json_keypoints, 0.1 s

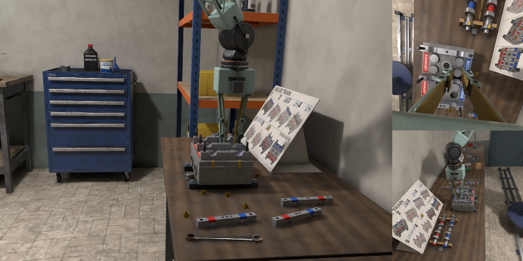R 411 -806 121, 0 0 -100, 1 -100 0, 27. Base. Camera -716 -543 427, 96 -13 -23, -12 -99 3
{"arm": {"points": [411.1, -806.6, 240.9, 410.8, -783.2, 120.9, 411.4, -829.8, 120.9]}, "base": [0.0, 0.0, 0.000]}

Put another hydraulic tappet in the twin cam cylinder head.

{"arm": {"points": [410.9, -806.4, 241.2, 410.7, -775.7, 121.1, 411.5, -837.3, 121.2]}}
